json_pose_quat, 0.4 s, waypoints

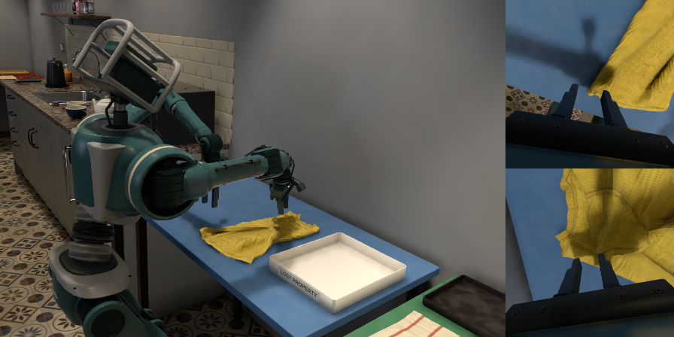R 636 -4 861, 26 15 -96, -87 -40 -29, 29. L 365 80 914, 0 1 -100, 18 -98 -1, 40. Base. Camera -407 -1133 1507, 59 75 -31, 79 -60 5
{"right": {"position": [0.636, -0.004, 0.861], "rotation": [0.132, -0.834, 0.531, -0.069], "gripper": 0.029}, "left": {"position": [0.365, 0.080, 0.914], "rotation": [0.005, -0.996, -0.089, 0.001], "gripper": 0.040}, "base": [0.000, 0.000, 0.000]}

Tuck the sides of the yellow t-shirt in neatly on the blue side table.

{"right": {"position": [0.616, -0.025, 0.896], "rotation": [0.110, -0.799, 0.590, -0.049]}, "left": {"position": [0.364, 0.079, 0.913], "rotation": [0.005, -0.996, -0.087, 0.001]}}
